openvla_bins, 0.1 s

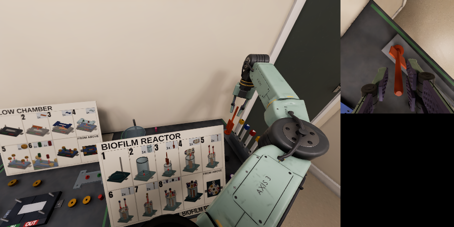R 361 -16 635, 0 81 59, 80 36 -48, 26. Base. Camera 543, 0 -80 -60

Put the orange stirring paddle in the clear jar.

128 128 128 128 128 128 0 128 128 128
